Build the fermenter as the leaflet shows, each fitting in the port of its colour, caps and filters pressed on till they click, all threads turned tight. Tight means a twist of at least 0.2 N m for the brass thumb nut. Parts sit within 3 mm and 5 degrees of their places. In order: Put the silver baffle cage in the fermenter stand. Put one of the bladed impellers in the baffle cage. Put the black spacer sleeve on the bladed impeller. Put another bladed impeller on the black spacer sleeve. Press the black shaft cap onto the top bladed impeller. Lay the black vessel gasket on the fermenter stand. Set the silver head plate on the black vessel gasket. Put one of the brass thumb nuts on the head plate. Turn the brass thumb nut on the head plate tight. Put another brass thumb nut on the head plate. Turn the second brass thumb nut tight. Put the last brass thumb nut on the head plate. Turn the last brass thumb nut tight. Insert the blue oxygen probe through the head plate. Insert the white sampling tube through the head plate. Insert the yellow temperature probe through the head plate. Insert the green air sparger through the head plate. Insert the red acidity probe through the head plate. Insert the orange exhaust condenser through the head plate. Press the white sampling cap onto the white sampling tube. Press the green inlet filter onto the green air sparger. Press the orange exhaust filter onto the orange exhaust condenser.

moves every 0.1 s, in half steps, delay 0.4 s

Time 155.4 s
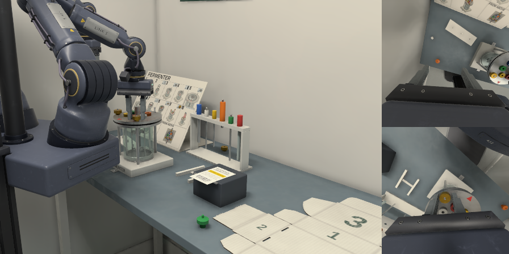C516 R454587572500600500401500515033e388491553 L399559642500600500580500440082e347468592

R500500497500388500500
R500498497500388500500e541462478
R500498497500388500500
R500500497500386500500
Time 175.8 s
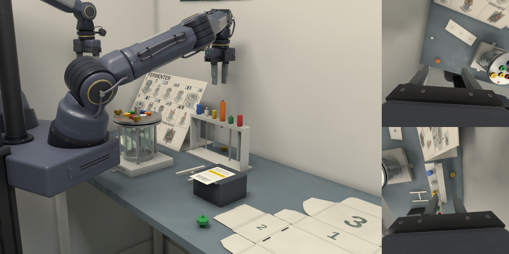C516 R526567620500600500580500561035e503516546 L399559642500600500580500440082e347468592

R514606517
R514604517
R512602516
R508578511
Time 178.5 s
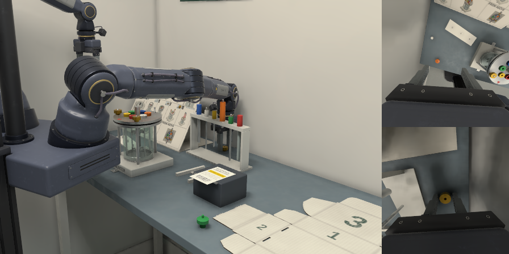C516 R533633629500600500580500560035e497555562 L399559642500600500580500440082e347468592

hold
hold
R499492498
R499472498500494500500
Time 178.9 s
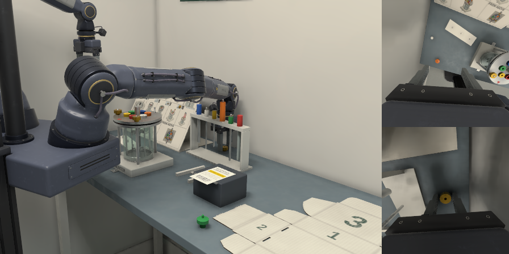C516 R533633629500600500580500560029e498555561 L399559642500600500580500440082e347468592

R496446498500488500500
R495420496500478500500
R492400496500472500500
R485392493500468500500
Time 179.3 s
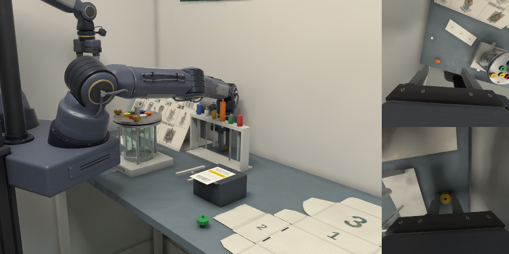C516 R533632629500600500579500561026e498555561 L399559642500600500580500440082e347468592

R477394489498466501500e513442476
R471394486498466501500e511446475
R464398484500468500500
R456402480500468500500
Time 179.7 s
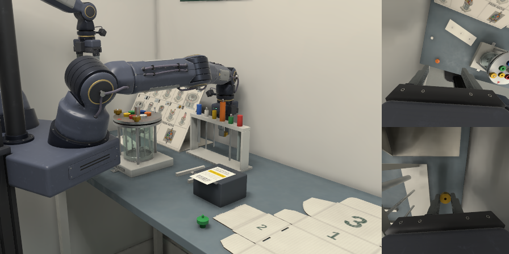C516 R532615629500600500568499573026e502545558 L399559642500600500580500440082e347468592

R447408477500468500500
R437418474500468503500
R428426470498466501500
R420442466500466500500e505460465
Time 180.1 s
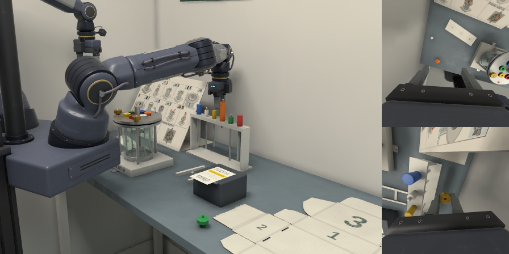C516 R526593626501600500548499588026e505532551 L399559642500600500580500440082e347468592

R409454462500464500500e505466465
R405470459500464503500e502472469
R402482459500466503500e500476476
R399490459498468501500e499480478
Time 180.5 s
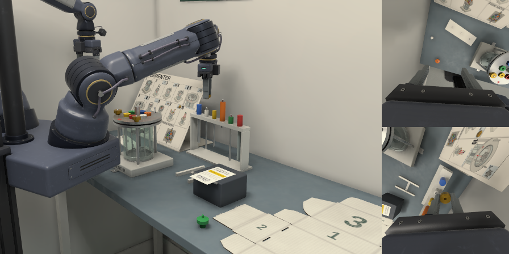C516 R513577621501600500525500597026e506519543 L399559642500600500580500440082e347468592

R398496457500468500500e498484487
R402500459500468500500e497488492
R405502459500468503500e496492498
R424512468500472503500e498500504
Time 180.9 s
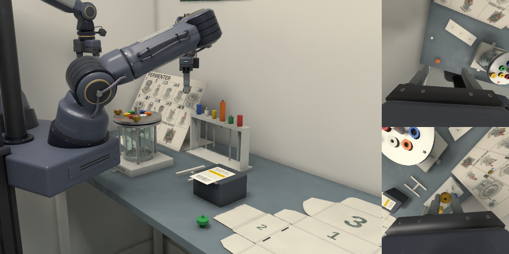C516 R493571612500600500500500600026e506512536 L399559642500600500580500440082e347468592

R445524478500476500500e501508509
R468532486500482500500
R483534493500484500500
R493526497500490500500
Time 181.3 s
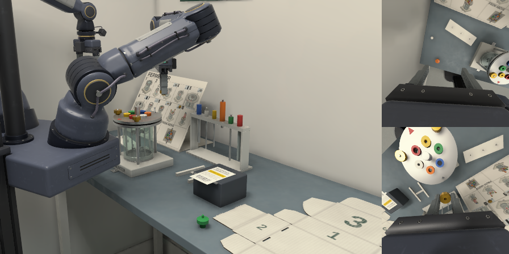C516 R473572604500600500477500597026e506508533 L399559642500600500580500440082e347468592

R496516498500494500500
hold
hold
hold
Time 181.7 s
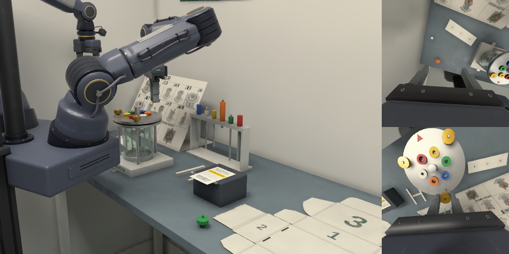C516 R467578602500600500464500593026e506510535 L399559642500600500580500440082e347468592

hold
hold
R500500500
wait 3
R499500498
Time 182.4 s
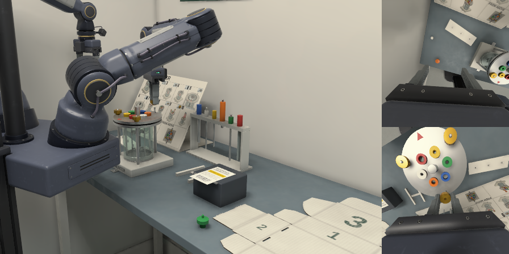C516 R467580602500600500463500593026e507511535 L399559642500600500580500440082e347468592

R499502498
R499504498
R499506498
R500510497
R500510497
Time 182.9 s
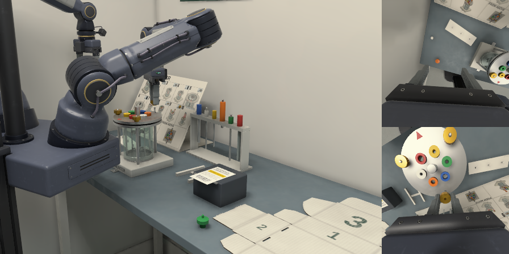C516 R467580602500600500463500593026e507512535 L399559642500600500580500440082e347468592

R499510498
R499510498
R499510498
R499508498
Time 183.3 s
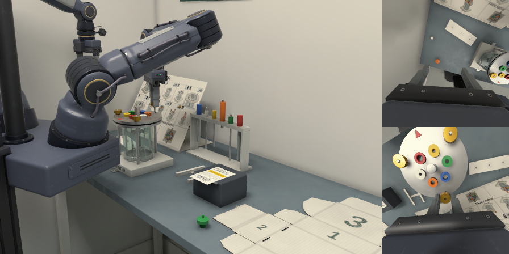C516 R467582602500600500463500593026e507512536 L399559642500600500580500440082e347468592

R499508498
R499510498
R499508498
hold
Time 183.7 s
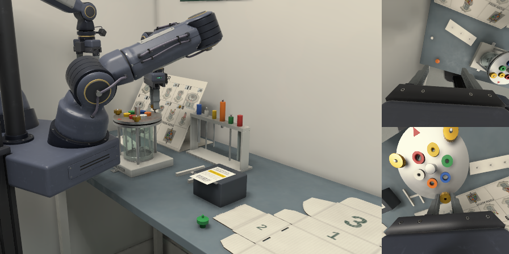C516 R467585602500600500463500593026e507513536 L399559642500600500580500440082e347468592

hold
R499500498500544500500e498498501
R499500498500590500500
R499500498500610500500e490478500
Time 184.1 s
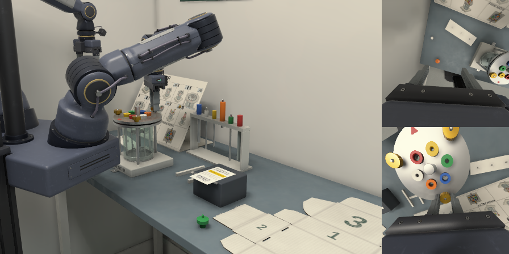C516 R467586602500600500463500593025e507514536 L399559642500600500580500440082e347468592

R499500498500614500500
R499500498500612500500e488476501
R499500498500612500500
R499500498500614500500e487476502
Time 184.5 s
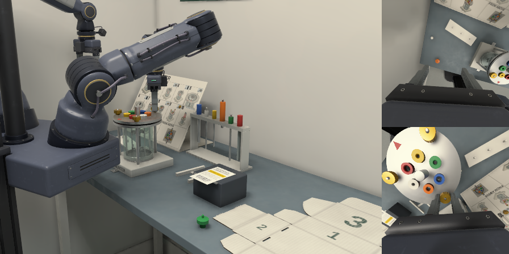C516 R467586602500600500502500600025e507513536 L399559642500600500580500440082e347468592

R499500498500612500500
R499500498500612500500e484476502
R500500500500612500500
R500500500500610500500e483478504
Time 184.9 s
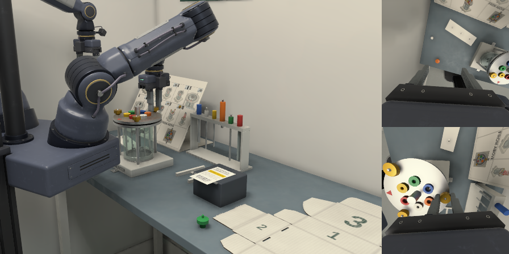C516 R467586602500600500574500567025e504507536 L399559642500600500580500440082e347468592

R500500500500610500500
R500500500500614500500e482478503
R500500500500612500500
R502500499500612500500
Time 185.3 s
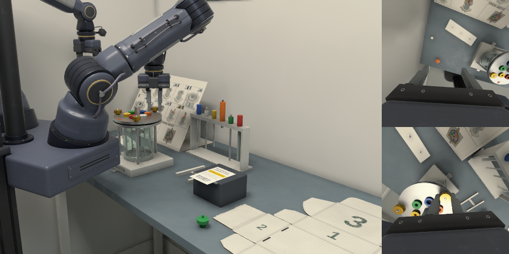C516 R467586602500600500600500493025e500501536 L399559642500600500580500440082e347468592

R502500499499612498500e479478505
R502500499499610498500
R502500499499614498500
R502500499499612498500e477478506
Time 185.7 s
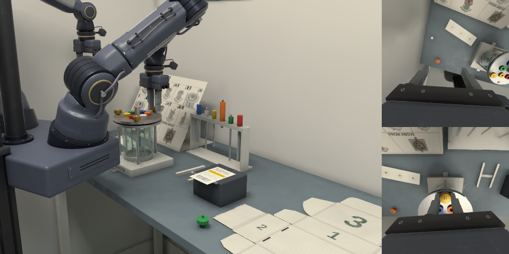C516 R467586602499600500564500423025e496496537 L399559642500600500580500440082e347469592

R502500499499612498510
R500500497499610498507e479482505
R500500497499604498500
R500500497500566500500
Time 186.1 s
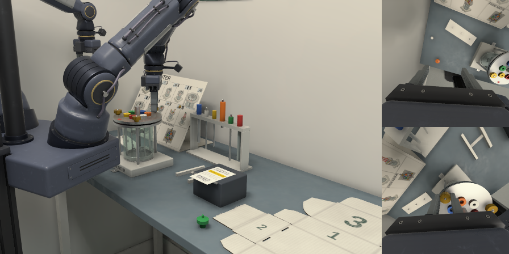C516 R467586602499600500488500401025e491491537 L399559642500600500580500440082e347469592

R499498498502524499500
hold
R499498498500492500500
R499498498500454500500
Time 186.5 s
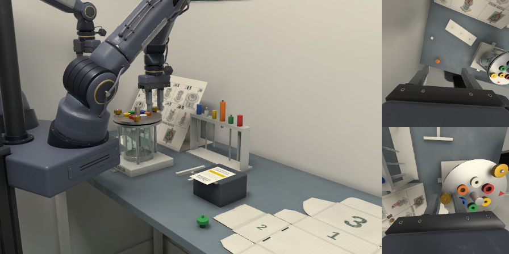C516 R467587602500600499423499436032e487487538 L399559642500600500580500440082e347468592

R499500498500412500500e524520500
R499500498500392500500
R499498498500386500500
R499498498500388500500e525526497
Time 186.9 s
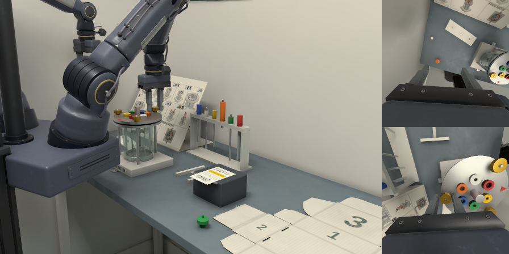C516 R467587602500600500424500435032e486486538 L399559642500600500580500440082e347468592

R499498498500386500500
R499500498500386500500e528530498
R499500498500386500500
R499500498500386500500
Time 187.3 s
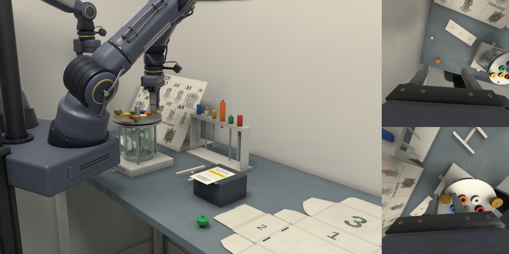C516 R467586602500600500490500400032e490489538 L399559642500600500580500440082e347468592

R499498498500386500500e523530498
R499498498500388500500
R499500498500388500500
R499500498500388500500e520530501
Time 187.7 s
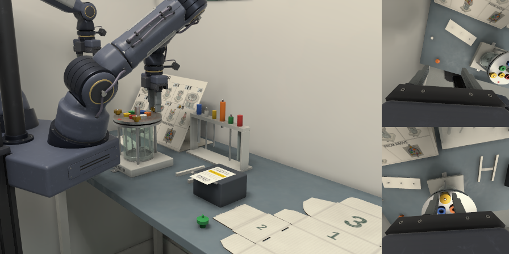C516 R467587602500600500567500426032e496495537 L399559642500600500580500440082e347468592

R499500498500386500500
R499498498500386500500e518532502
R499498498500388500500
R499498498500386500500
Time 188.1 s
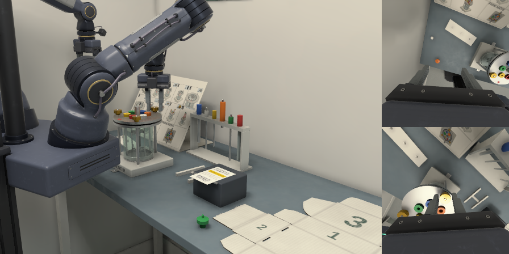C516 R467587602500600500600500498032e500500536 L399559642500600500580500440082e347468592

R499498498500386500500e516530501
R499500498502386499500
R499500498500388500500e512530504
R499498498500388500500
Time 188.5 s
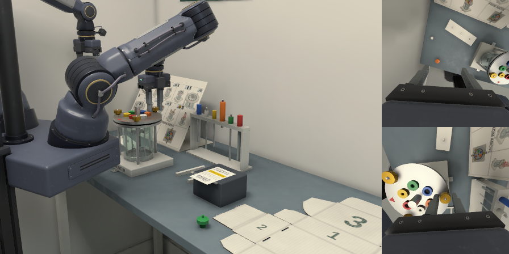C516 R467587602500600500570500572032e504507536 L399559642500600500580500440082e347468592

R499498498500386500500e511530502
R499500498500386500500
R499500498500386500500e511530502
R497498500501388502500
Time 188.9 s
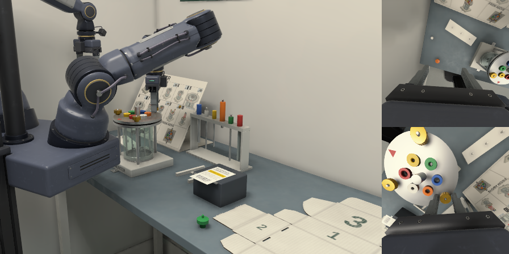C516 R467587602500600500494500600032e506512536 L399559642500600500580500440082e347468592

R499498498500388500467e508526501
R499498498500386500500
R499500498500394500500e507524503
R499500498500432500500
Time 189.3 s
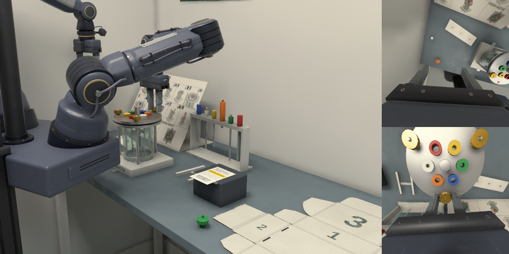C516 R467587602500600500423500564032e509518537 L399559642500600500580500440082e347468592

R500500497500474500500
hold
hold
hold
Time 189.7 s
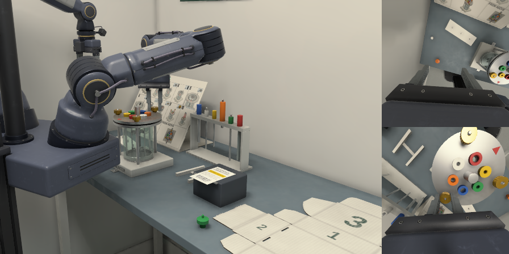C516 R467586602500600500400500493026e510523537 L399559642500600500580500440082e347468592

hold
R500500497500546500500
R500500497500590500500e496484498
R500500497500610500500
R500500497500612500500e493480500
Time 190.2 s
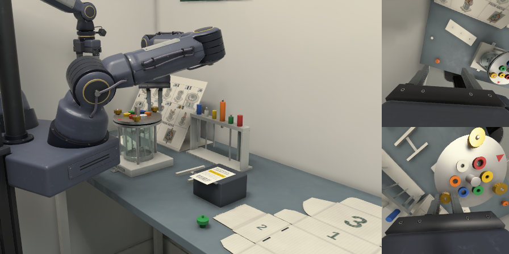C516 R467586602500600500401500487026e510523537 L399559642500600500580500440082e347468592

R500500497500612500500
R500500497500610500500e492476499
R499500498499610498500e493480500
R499500498499610498500
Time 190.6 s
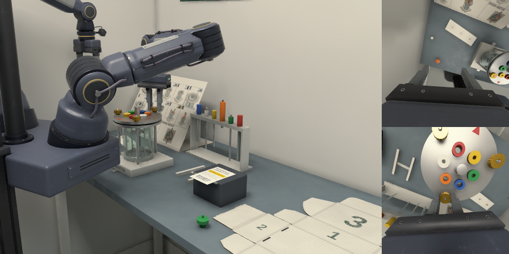C516 R467586602499600500411500545026e509520537 L399559642500600500580500440082e347468592

R499500498500608500500e488474501
R499500498500612500500e488476501
R500500497499612498500
R499500498500610500500e487476502
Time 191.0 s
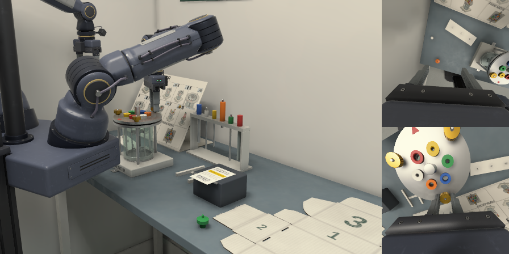C516 R467587602500600500470500595026e508516536 L399559642500600500580500440082e347468592

R499500498500608500500
R499500498500610500500e488478504
R499500498500608500500
R499500498500610500500
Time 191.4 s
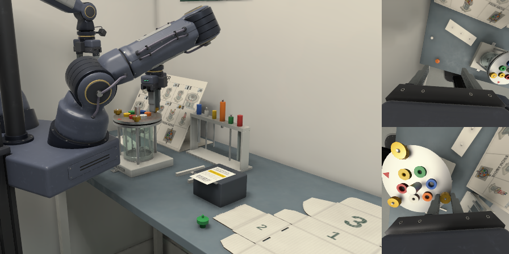C516 R467587602500600500547500588026e505510536 L399559642500600500580500440082e347468592

R499500498500610500500e483478504
R499500498500608500500
R499500498500608500500
R499500498500608500500e482478503
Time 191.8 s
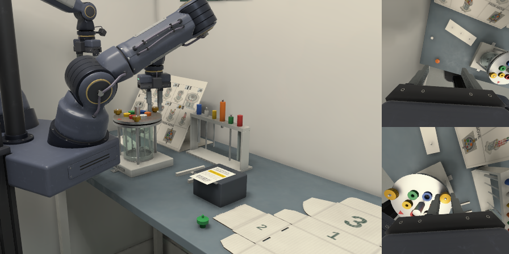C516 R467587602500600500596500528025e502504536 L399559642500600500580500440082e347468592

R499500498500610500500
R500500497500612500500
R500500497500608500500e482480506
R500500497500608500500
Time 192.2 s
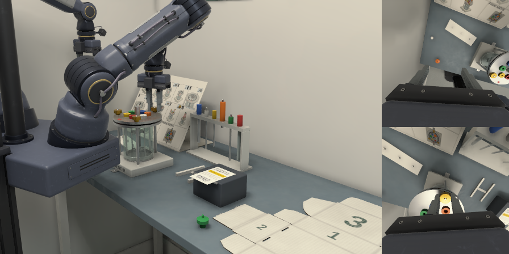C516 R467587602500600500588500452025e498498537 L399559642500600500580500440082e347468592

R500500497500612500500
R500500497500608500510e477482506
R500500497500610500507
R500500497500602500500
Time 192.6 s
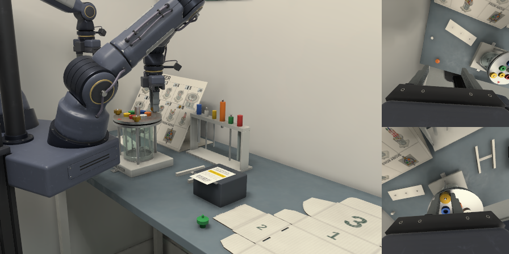C516 R467587602500600500526500403025e494493537 L399559642500600500580500440082e347468592

R500500497500566500500
R497498500500524500500
hold
R499498498500492500500
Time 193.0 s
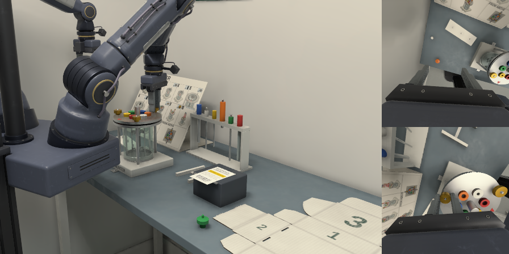C516 R467587602500600500449500414032e489489538 L399559642500600500580500440082e347468592

R499500498500454500500e516514498
R499500498500412500500
R500500497500390500500e528526498
R500498500500388500500
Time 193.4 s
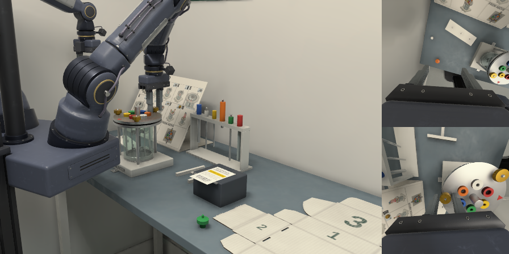C516 R467587602500600500434500425032e487487538 L399559642500600500580500440082e347468592

R499498498500388500500e525526497
R499498498500386500500
R500498497500386500500e525528497
R499500498500386500500
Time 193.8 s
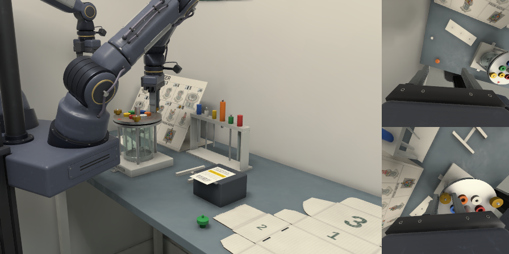C516 R467587602500600500490500401032e491490538 L399559642500600500580500440082e347468592

R499500498500386500500e523530498
R499500498500384500500
R499498498500388500500
R499498498500388500500e520530501
